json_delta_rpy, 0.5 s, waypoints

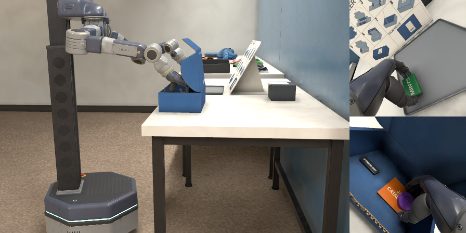R 434 -537 809, 0 0 -100, 100 -2 0, 62, tips 15 8 124, 24 85 126, 6 85 125, -10 41 66, -21 39 59. L 581 53 814, 0 0 -100, -96 26 0, 55, tips 15 -7 124, 24 -76 125, 6 -77 125, -10 -43 56, -22 -41 51. Base. Camera 199 -2081 1090, 13 97 -21, 99 -14 -1

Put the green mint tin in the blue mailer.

{"right": {"position": {"x": 0.0, "y": 0.0, "z": -0.1}, "grip": 0.65, "thumb": {"thumb_x": 0.1, "thumb_y": 0.1, "thumb_z": 0.0}, "index": {"index_x": -0.1, "index_y": 0.4, "index_z": 0.0}, "middle": {"middle_x": 0.0, "middle_y": 0.5, "middle_z": 0.0}, "ring": {"ring_x": 0.0, "ring_y": 0.0, "ring_z": 0.2}, "little": {"little_x": 0.3, "little_y": 0.0, "little_z": 0.0}}, "left": {"position": {"x": 0.1, "y": -0.3, "z": -9.3}, "grip": 0.59, "thumb": {"thumb_x": -0.2, "thumb_y": 1.9, "thumb_z": 0.1}, "index": {"index_x": -0.1, "index_y": -1.6, "index_z": 0.0}, "middle": {"middle_x": 0.1, "middle_y": -1.6, "middle_z": 0.1}, "ring": {"ring_x": -0.5, "ring_y": 0.5, "ring_z": 0.5}, "little": {"little_x": 0.8, "little_y": 0.8, "little_z": 0.6}}, "base": {"forward": 0.0, "left": 0.1, "turn_left": 0.0}}
